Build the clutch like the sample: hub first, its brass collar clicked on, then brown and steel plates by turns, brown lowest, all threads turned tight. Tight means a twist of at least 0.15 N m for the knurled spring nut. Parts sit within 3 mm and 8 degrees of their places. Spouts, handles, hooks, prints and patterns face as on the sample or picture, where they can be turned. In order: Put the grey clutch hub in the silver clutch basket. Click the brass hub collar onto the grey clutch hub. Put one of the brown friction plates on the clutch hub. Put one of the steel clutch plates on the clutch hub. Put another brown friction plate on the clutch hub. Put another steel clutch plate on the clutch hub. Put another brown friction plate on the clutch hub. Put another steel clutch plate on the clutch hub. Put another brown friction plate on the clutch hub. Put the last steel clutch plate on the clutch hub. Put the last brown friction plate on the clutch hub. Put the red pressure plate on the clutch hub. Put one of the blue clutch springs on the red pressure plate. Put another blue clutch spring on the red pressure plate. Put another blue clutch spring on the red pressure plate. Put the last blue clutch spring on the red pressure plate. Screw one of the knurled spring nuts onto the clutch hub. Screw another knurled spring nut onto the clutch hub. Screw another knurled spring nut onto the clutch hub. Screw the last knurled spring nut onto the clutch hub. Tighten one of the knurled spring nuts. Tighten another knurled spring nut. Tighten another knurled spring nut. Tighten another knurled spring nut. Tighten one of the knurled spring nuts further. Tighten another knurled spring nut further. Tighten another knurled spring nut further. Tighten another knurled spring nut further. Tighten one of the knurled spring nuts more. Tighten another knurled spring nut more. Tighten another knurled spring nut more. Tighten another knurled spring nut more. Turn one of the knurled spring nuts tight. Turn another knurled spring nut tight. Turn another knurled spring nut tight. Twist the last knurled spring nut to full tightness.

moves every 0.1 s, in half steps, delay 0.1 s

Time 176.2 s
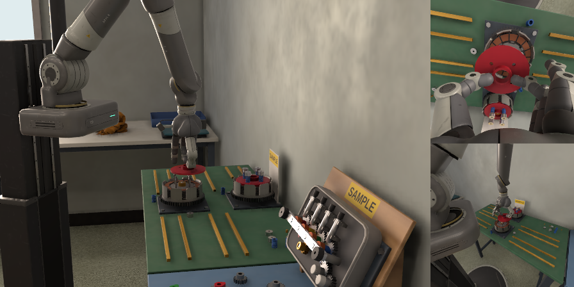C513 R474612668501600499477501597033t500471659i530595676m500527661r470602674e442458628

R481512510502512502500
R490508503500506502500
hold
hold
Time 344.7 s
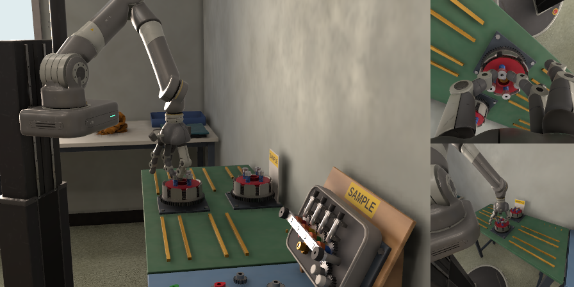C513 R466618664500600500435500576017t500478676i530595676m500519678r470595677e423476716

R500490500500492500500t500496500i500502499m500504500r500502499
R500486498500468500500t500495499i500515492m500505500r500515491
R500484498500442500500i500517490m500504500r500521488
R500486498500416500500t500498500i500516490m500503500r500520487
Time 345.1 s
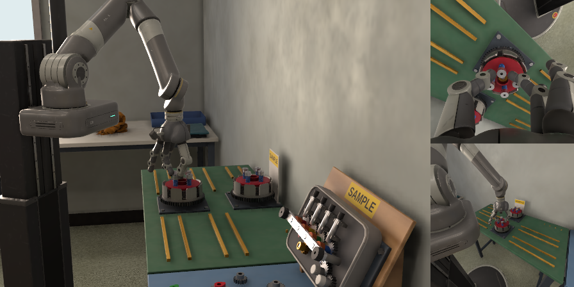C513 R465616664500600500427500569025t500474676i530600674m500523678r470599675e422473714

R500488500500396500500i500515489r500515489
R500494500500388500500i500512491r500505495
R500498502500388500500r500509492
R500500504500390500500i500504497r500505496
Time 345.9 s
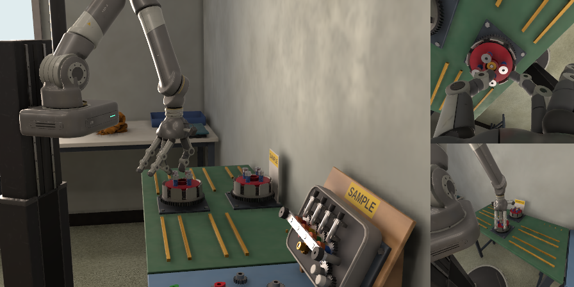C513 R465613665500600500435500424029t500473676i530623659m500525678r470623658e426458693

R499500512500390500500t500500501i500505496m500501501r500501499e507484463
R499500514500388500500e509484461
R499500514500388500500i500502498r500501499e509486461
R499500512500388500500t500499500e507490463
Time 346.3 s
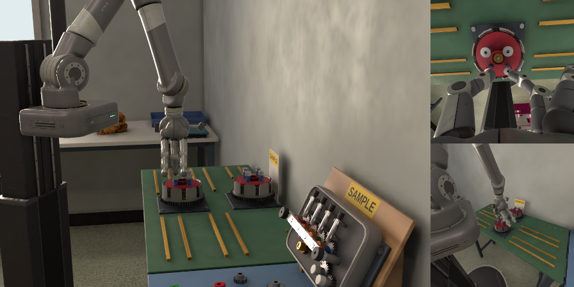C513 R465613668500600500516500401026t500474676i530624657m500523678r470622659e428454684

R499498514502390500500r500504496e507490465
R497498514500390500500r500503497e507492467
R497500514500390500500r500503497e507494469
R499500514500390500500
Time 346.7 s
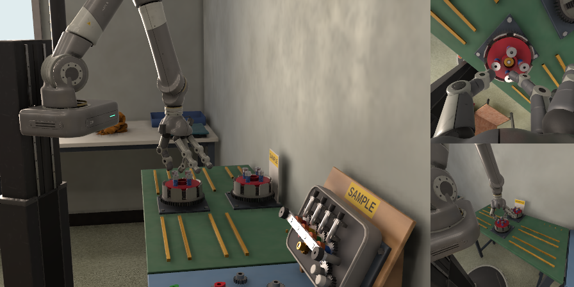C513 R465613671500600500580500440027t500473676i530624657m500524678r470622659e429452676

R499500512500388502500
R497500510500388502500
R497500510500390500500
R499500508500392500500
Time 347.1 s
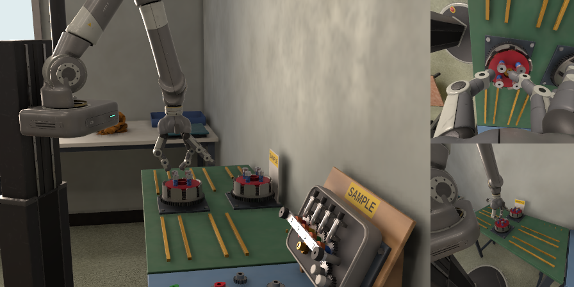C513 R464613674500600500594500533027t500473676i530624657m500524678r470622659e431451670

R499500506500390500500
R498500504500390500500
R498500502500390500500
R498498502500390500500
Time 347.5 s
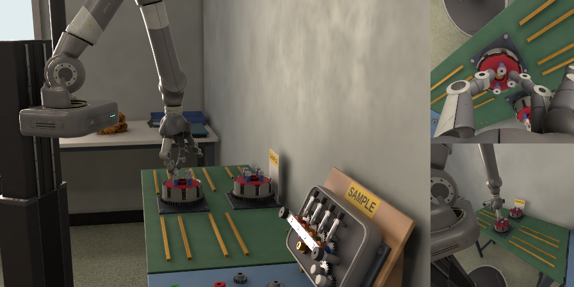C513 R464613676500600500536500593027t500473676i530624657m500524678r470622659e433451664

R498500500500388500500
R500506498500388500500
R500514498500392500500
R500520500500410500500e524514494
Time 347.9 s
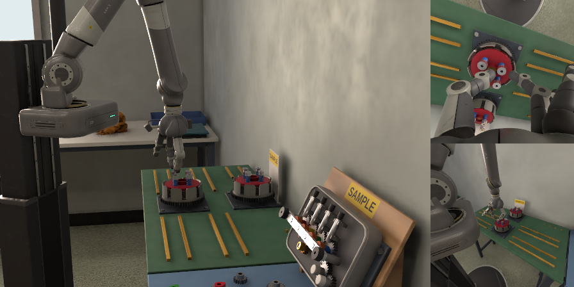C513 R464614676500600500452500588027t500473676i530624657m500524678r470622659e436451657

R500520500500430500500e520514502
R498512502500462500500e512510501
R500504500500490498500e502502500
hold
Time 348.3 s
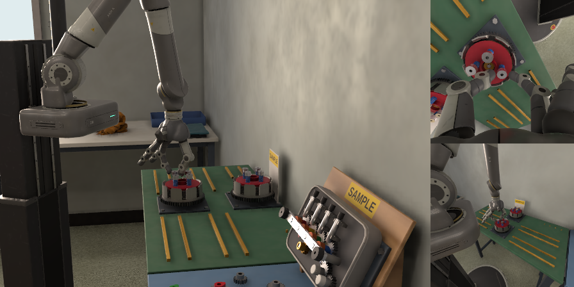C513 R464618676500600500414500551027t500473676i530624657m500524678r470622659e440454656

hold
Rt500505500m500495500r500503498
Rt500506500
R498498500500502500500m500494500
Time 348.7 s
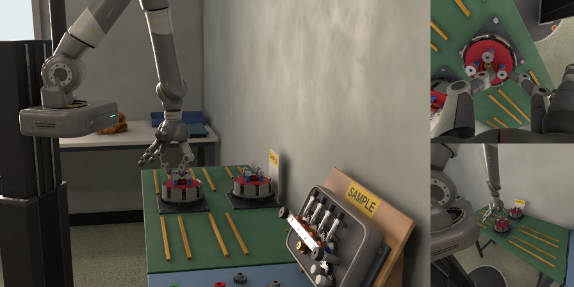C513 R464618676501600500414500551026t500474676i530624657m500523678r470623659e440454656

R500498500500508500500t500506500m500494500
R500500500500530502500t500503499m500496499
R500500500500558502500t500508497i500495504m500489495r500495504
R500500500500584500500t500513494i500493506m500481491r500493506
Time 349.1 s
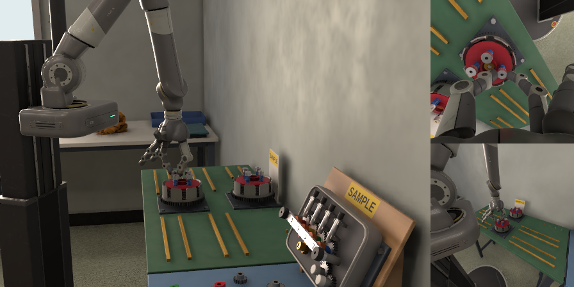C513 R464617676500600500420500560017t500478677i530624657m500519679r470624657e440454656

R500500500500600500500t500514494i500492506m500479490r500492506
R500498500500608500500t500515494i500492506m500479491r500492506
R500498500500610500500i500492506r500492506
R500498502500610500500i500492505r500492505
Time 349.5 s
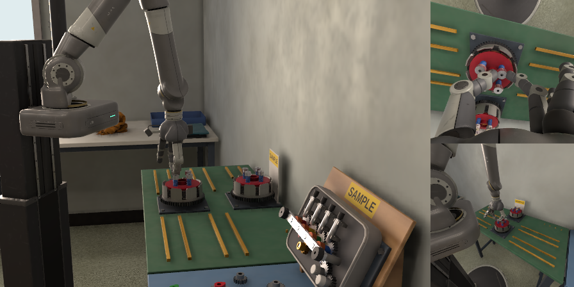C513 R464618676500600500481500598014t500479676i530616664m500517677r470616664e438454661

R500498502500608500500i500492505r500492505
R500498502500608500500i500492505r500492505
R500498502500608500500i500492505r500492505e487500533
R500498502500608500500i500492505r500492505
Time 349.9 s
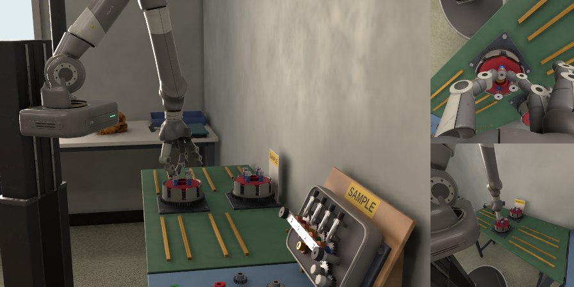C513 R464618675500600500561500579014t500479676i530606671m500517677r470606670e437454667

R500498502500610500500i500493503r500491504
R500498502500610498500
R500498502500608498500
R500498504502608500500i500498501
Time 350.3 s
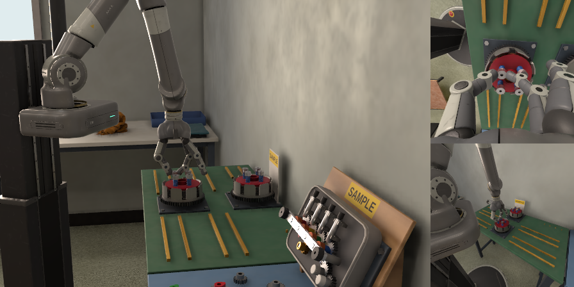C513 R464618675500600500600500506014t500479676i530597675m500517677r470596676e434454675

R500500502502608500500
R500500502500608500500
R502498502500610500500e482510552
R502498502500610500500
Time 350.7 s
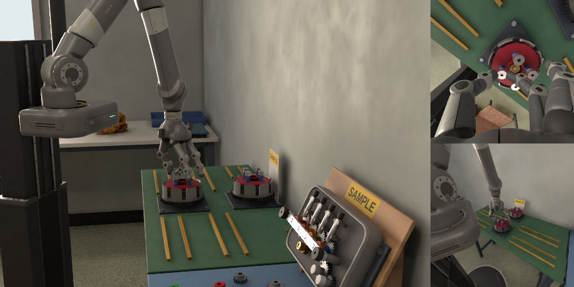C513 R464618675500600500578500437014t500479676i530595676m500517678r470595676e431455682

R502500502500608500500
R502500502500608500500
R502498502500608500500
R502500500500608500500
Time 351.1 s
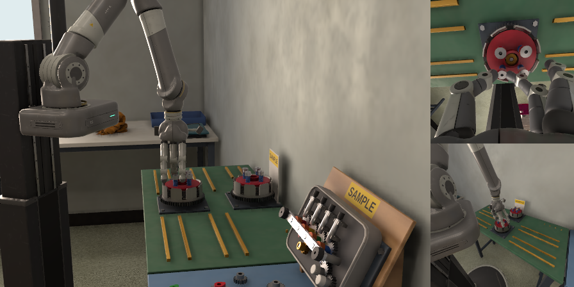C513 R464618675500600500493500400014t500480676i530595676m500517678r470595676e427458693

R500500500500610498500
R500500500500610500500
R500500500500608500500
R500500500500606500500
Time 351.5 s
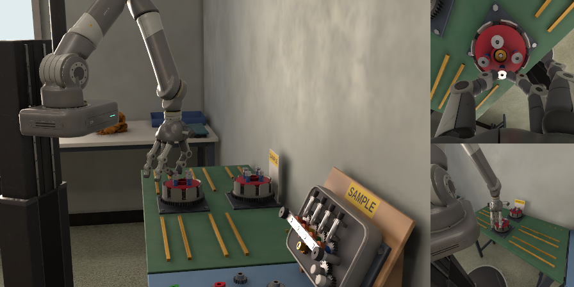C513 R464618676500600500421500439014t500480676i530595676m500517678r470595676e423463703

R500500500500606500500e476532548
R500500498500604500500
R500500498500602500500
R498500500500590500500
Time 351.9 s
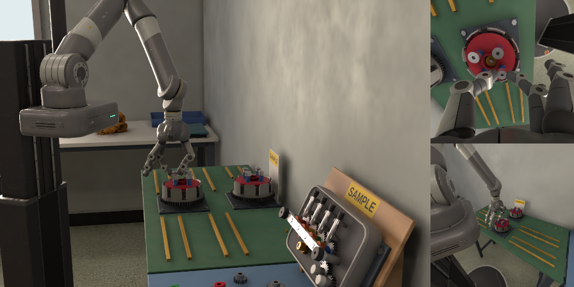C513 R464618676500600500401500517014t500480676i530595676m500517678r470595676e418469713

R498500500500574500500
R498500500500544500500
hold
R498498500500502500500
